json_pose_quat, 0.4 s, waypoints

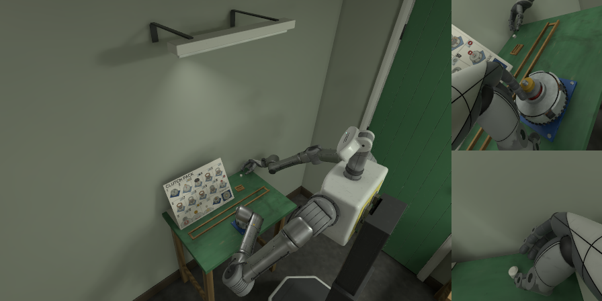R 813 -232 33, 26 76 -60, 94 -33 -1, 32, tips 15 27 134, 26 75 135, 7 75 135, -11 44 71. L 486 155 89, 0 0 -100, -73 68 0, 39, tips 13 -12 129, 16 -86 130, 7 -47 80, -11 -43 71. Camera -149 935 1377, 56 -56 -61, -71 -70 -1
{"right": {"position": [0.813, -0.232, 0.033], "rotation": [0.264, -0.732, -0.515, -0.361], "gripper": 0.032, "thumb": [0.015, 0.027, 0.134], "index": [0.026, 0.075, 0.135], "middle": [0.007, 0.075, 0.135], "ring": [-0.011, 0.044, 0.071]}, "left": {"position": [0.486, 0.155, 0.089], "rotation": [0.003, 0.400, -0.917, 0.001], "gripper": 0.039, "thumb": [0.013, -0.012, 0.129], "index": [0.016, -0.086, 0.130], "middle": [0.007, -0.047, 0.080], "ring": [-0.011, -0.043, 0.071]}}

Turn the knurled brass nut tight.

{"right": {"position": [0.814, -0.231, 0.033], "thumb": [0.014, 0.027, 0.134], "index": [0.026, 0.074, 0.135], "ring": [-0.011, 0.043, 0.071]}, "left": {"position": [0.498, 0.132, 0.089], "rotation": [0.002, 0.403, -0.915, 0.001], "gripper": 0.041, "thumb": [0.012, -0.012, 0.129], "index": [0.017, -0.091, 0.131], "middle": [0.007, -0.047, 0.079]}}
